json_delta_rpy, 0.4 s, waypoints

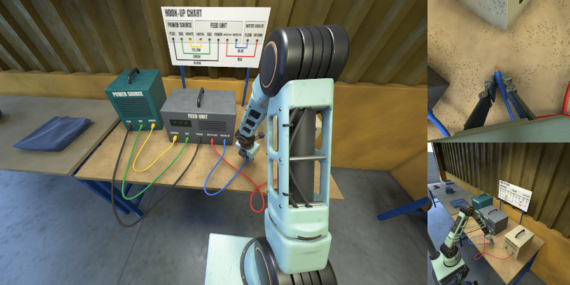R 505 -6 24, 29 -23 -93, -62 -79 0, 15. Base. Camera 0 143 662, 69 7 -72, 10 -100 0

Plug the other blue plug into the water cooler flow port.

{"arm": {"position": {"x": 0.0, "y": 0.0, "z": 12.0}, "rotation": {"roll": -0.1, "pitch": -0.1, "yaw": 0.7}, "grip": 0.00}, "base": {"forward": 0.3, "left": 0.2, "turn_left": 0.0}}
